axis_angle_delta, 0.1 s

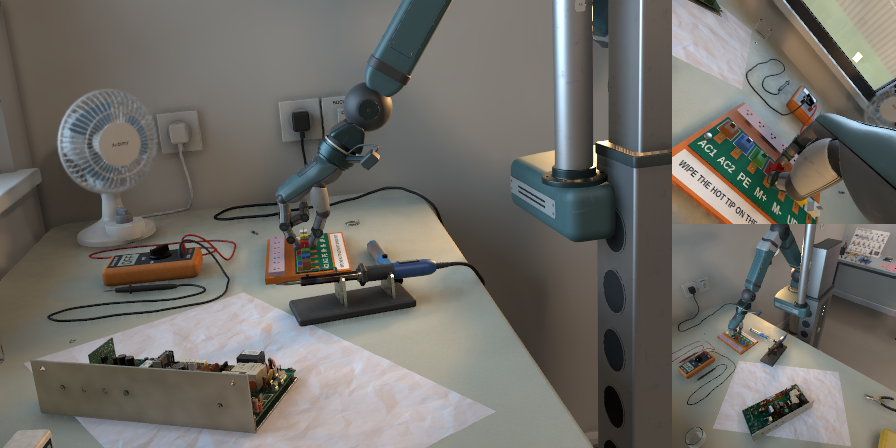R 133 543 31, 6 2 -100, 9 100 2, 1, tips 16 37 123, 16 59 124, 7 45 63. Base. Camera -1140 653 417, 95 -12 -27, -15 -98 -9

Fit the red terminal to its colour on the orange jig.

position: 0.1 0.2 0.0; rotation: 0.31 0.74 0.60 0.1; gripper: 0.0; thumb: 0.1 1.2 -0.4; index: 0.2 -1.2 -0.5; middle: 0.0 0.0 0.1
base: 0.0 0.0 0.0
